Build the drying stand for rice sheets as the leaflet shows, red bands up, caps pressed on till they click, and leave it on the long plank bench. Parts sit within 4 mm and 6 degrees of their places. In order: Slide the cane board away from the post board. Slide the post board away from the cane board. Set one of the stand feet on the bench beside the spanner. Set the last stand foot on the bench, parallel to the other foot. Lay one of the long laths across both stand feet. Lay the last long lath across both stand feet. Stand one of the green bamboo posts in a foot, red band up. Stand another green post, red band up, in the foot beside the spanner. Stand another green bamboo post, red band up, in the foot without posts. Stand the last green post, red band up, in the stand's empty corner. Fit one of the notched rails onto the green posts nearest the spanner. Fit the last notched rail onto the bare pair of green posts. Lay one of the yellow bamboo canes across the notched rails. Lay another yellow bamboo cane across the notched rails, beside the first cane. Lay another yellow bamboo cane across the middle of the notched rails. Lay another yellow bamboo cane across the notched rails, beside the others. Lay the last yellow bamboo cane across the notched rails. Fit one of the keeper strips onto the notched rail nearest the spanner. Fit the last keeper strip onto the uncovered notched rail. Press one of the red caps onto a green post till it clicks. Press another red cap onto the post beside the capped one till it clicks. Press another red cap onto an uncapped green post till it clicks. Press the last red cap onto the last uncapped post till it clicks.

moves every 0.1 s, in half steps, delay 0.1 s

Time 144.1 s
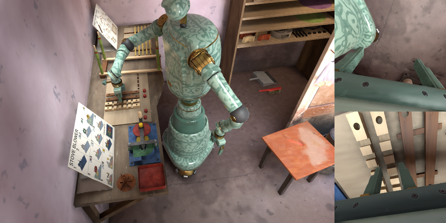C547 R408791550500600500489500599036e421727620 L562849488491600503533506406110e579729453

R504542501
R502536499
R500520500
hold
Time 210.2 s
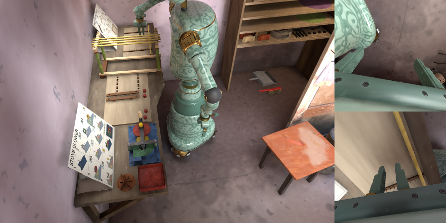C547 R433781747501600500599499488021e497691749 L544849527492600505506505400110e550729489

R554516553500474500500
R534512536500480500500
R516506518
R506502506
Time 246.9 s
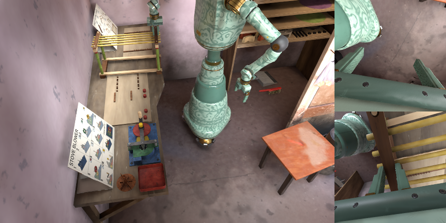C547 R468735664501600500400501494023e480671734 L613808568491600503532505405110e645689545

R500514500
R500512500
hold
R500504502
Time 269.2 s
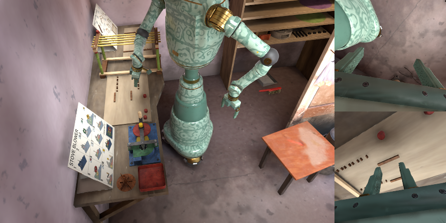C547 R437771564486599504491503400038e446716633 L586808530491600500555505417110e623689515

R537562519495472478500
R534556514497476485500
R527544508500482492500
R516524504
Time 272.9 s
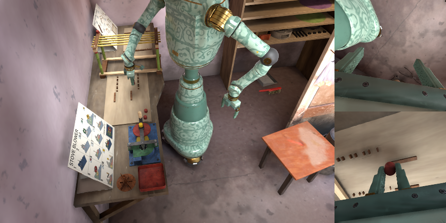C547 R424779581501600501509501400023e441712648 L586808530491600500555505417110e623689515

R427446551500508498500
R428446553500508498500
R428444555502508499500
R431442552502510499500
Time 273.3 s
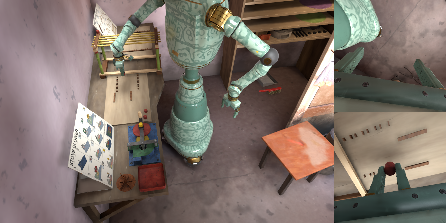C547 R408767592502600502504502400023e433703657 L586808530491600500555505417110e623689515

R432440552500512498500
R436440555500514500500
R438438555502516500500
R438436553500516500500
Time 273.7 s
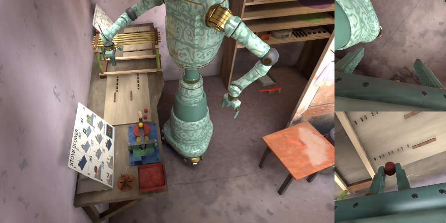C547 R393753604503600502494502400023e428694665 L586808530491600500555505417110e623689515

R436436553500516500500
R434438553500516500500
R434438553500518502500
R434438554500520502500
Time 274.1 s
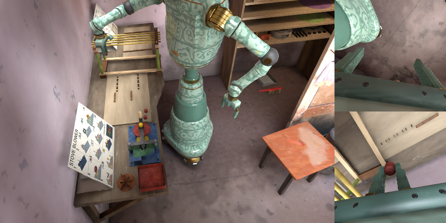C547 R378739616503600501481502402023e424685670 L586808530491600500555505417110e623689515

R434438554501520502500
R434440553501520502500
R439448550499522504500
R449462542499524504500
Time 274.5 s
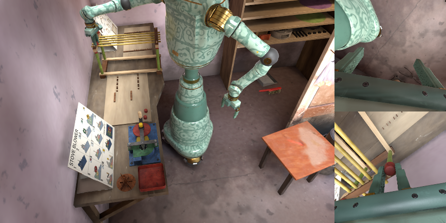C547 R364726628502600500466501406023e421677671 L586808530491600500555505417110e623689515

R469488526501518502500
R488508509502510500500
R496510499
hold
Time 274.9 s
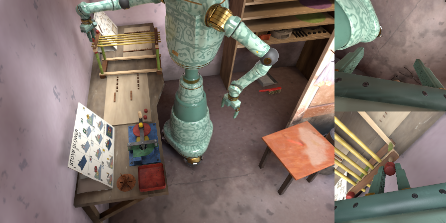C547 R358724633501600500455501411023e419674669 L586808530491600500555505417110e623689515

hold
R502500500
hold
R500506500
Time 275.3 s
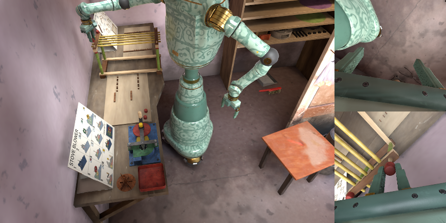C547 R358724633501600501455501411023e419674669 L586808530491600500555505417110e623689515

R500514500500500502500
R500516500
R500516502
R500516500
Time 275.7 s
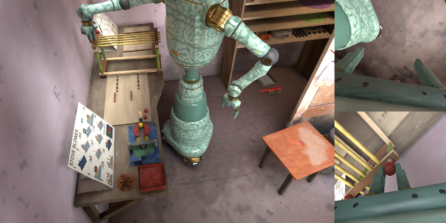C547 R358727633500600500455500411023e420675669 L586808530491600500555505417110e623689515

R500516500
R500516500
R500516500
R500518500
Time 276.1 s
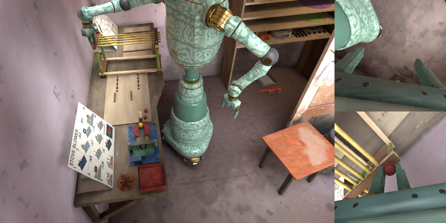C547 R358731633500600500455500411023e420677669 L586808530491600500555505417110e623689515

R500516500e505514495
R500510500
hold
hold
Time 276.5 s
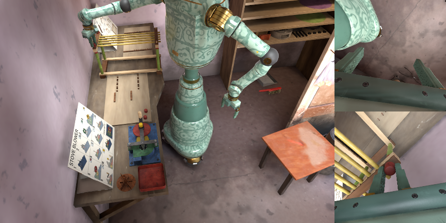C547 R358734633500600500455500411023e421679668 L586808530491600500555505417110e623689515

hold
R502504500
R502510500
R500512500
R500516500
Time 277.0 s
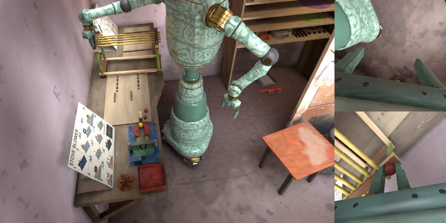C547 R358735633500600500455500411023e421680668 L586808530491600500555505417110e623689515

R500522500
R500526500
R500526502
R500524502
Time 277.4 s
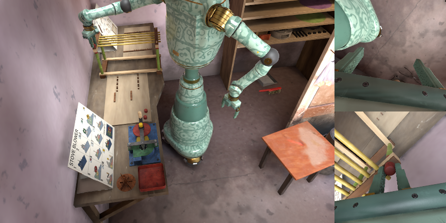C547 R358735632499600500455500411023e421680667 L586808530490600500555505417110e623689515

R501520502
R501512502
R501506502
R500500502
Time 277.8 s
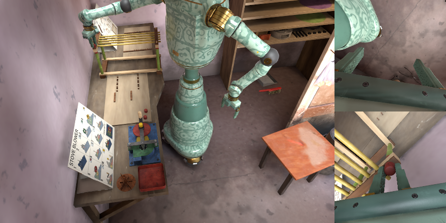C547 R358735633500600500455500411023e421680668 L586808530491600500555505417110e623689515

R502494500
R502490500
R502490500
hold
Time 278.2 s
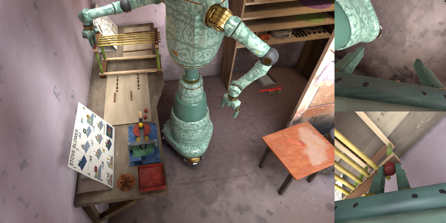C547 R358734633500600500455500411023e421679668 L586808530491600500555505417110e623689515

hold
hold
R500502500
R500504500
R502506500
